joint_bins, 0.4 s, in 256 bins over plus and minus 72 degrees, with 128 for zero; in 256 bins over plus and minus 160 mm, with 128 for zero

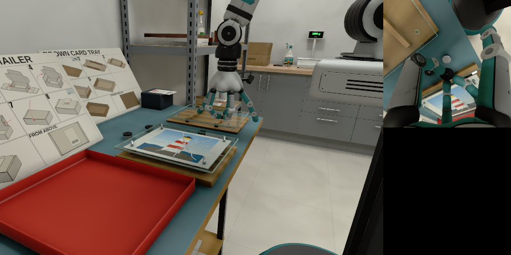R joints -20 23 134 1 23 -77, 404 127 80, -1 0 -100, -12 99 0, 22, tips 0 -20 132, 95 -31 142, 11 16 132, -11 14 133, -96 -31 143. Torso joints 763. Base. Camera 116 820 315, 47 -81 -34, -86 -51 3

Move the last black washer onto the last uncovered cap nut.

128 128 128 129 126 128 12 128 128 128 126 128 128 128 128 128 128 128 128 128 128 128 128 128 128 128
